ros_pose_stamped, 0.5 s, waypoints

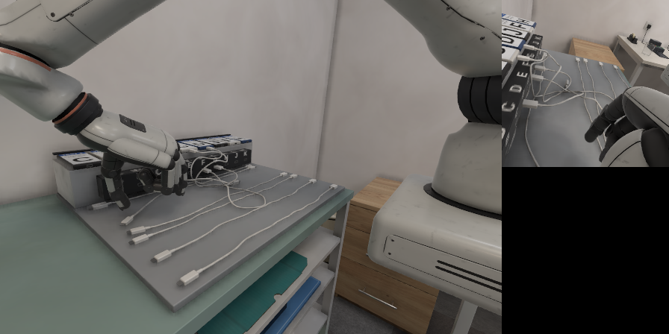R 568 301 60, 25 -19 -95, -38 -92 9, 56, tips 17 15 176, 21 122 178, 9 62 106, -14 57 94, -30 55 84. Base. Camera 123 526 254, 62 -74 -27, -76 -65 5
pose: {position: {x: 0.5682, y: 0.3010, z: 0.0599}, orientation: {x: 0.970, y: -0.183, z: 0.145, w: 0.072}}
gripper: {position: 0.0558}
thumb: {thumb_x: 0.0170, thumb_y: 0.0148, thumb_z: 0.1765}
index: {index_x: 0.0212, index_y: 0.1220, index_z: 0.1780}
middle: {middle_x: 0.0088, middle_y: 0.0618, middle_z: 0.1057}
ring: {ring_x: -0.0139, ring_y: 0.0574, ring_z: 0.0937}
little: {little_x: -0.0301, little_y: 0.0554, little_z: 0.0842}
base: {forward: 0.0000, left: 0.0000, turn_left: 0.000}

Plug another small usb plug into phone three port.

pose: {position: {x: 0.5644, y: 0.3002, z: 0.0725}, orientation: {x: 0.970, y: -0.184, z: 0.143, w: 0.075}}
gripper: {position: 0.0595}
thumb: {thumb_x: 0.0207, thumb_y: 0.0116, thumb_z: 0.1765}
index: {index_x: 0.0212, index_y: 0.1224, index_z: 0.1781}
middle: {middle_x: 0.0086, middle_y: 0.0620, middle_z: 0.1054}
ring: {ring_x: -0.0139, ring_y: 0.0578, ring_z: 0.0932}
little: {little_x: -0.0298, little_y: 0.0553, little_z: 0.0841}
base: {forward: 0.0000, left: 0.0002, turn_left: 0.000}
